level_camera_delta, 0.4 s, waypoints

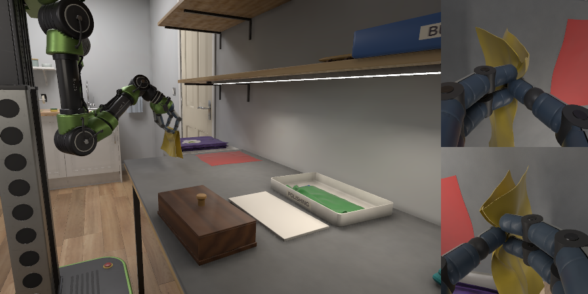R -218 175 1210, 26 96 11, -88 28 -38, 0, tips 0 -16 143, 12 -4 143, -12 -4 145. L -272 171 1369, 26 96 11, 88 -28 38, 0, tips 0 3 144, 12 -6 146, -12 -7 145. Base. Camera 1147, 0 20 98, 100 -1 0

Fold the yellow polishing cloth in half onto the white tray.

R532487510505500488500t500517492i500489493m500486491 L532487510505500488500t500478486i500519491m500516492 B500500500
